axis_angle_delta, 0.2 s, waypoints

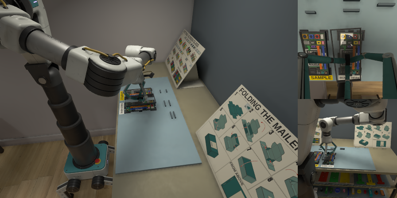R 433 -23 34, 0 0 -100, -49 -87 0, 13, tips 0 -12 166, 13 7 167, -10 6 167. Base. Camera 432 -774 633, 6 79 -61, 99 -11 -4

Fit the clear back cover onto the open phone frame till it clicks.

position: -0.5 -1.1 -0.9; rotation: -0.70 -0.03 -0.72 0.5; gripper: 0.0; thumb: 0.0 0.4 -0.2; index: -0.6 -0.5 -0.4; middle: 0.4 -0.2 -0.2
base: 0.0 0.0 0.0
